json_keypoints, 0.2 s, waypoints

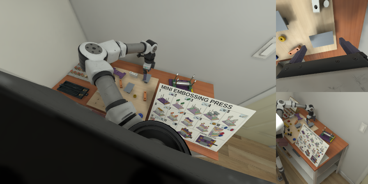R 767 159 101, -1 0 -100, 100 0 -1, 110. Base. Head 22 56. Camera 236 27 642, 52 21 -83, 37 -93 0
{"arm": {"points": [768.0, 159.3, 220.7, 702.0, 159.0, 101.2, 832.0, 159.3, 100.2]}, "base": [0.0, 0.0, 0.000], "head": [0.383, 0.978]}

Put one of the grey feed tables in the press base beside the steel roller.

{"arm": {"points": [768.3, 158.6, 213.7, 702.4, 157.9, 94.2, 832.4, 158.6, 93.2]}, "base": [0.1, -0.1, -0.001]}
